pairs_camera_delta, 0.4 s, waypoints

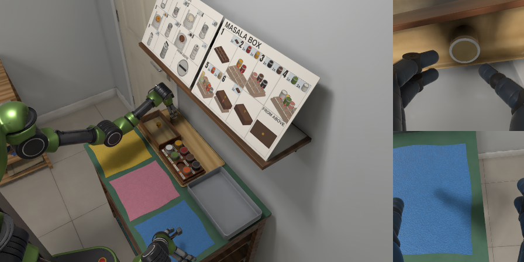R -60 445 1246, 48 34 81, 55 61 -58, 126, tips 0 -75 146, 12 74 147, -12 74 147. L -135 -113 1844, 26 61 75, -29 -69 66, 46, tips 0 32 146, 12 -31 146, -12 -31 146. Base. Camera 1343, 0 -69 -72

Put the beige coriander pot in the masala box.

R: position x=+0 y=+0 z=+0 | L: position x=-2 y=+23 z=+36 rotation rx=+0.2 ry=+0.3 rz=-0.4 grip=+1 thumb thumb_x=+0 thumb_y=+0 thumb_z=+0
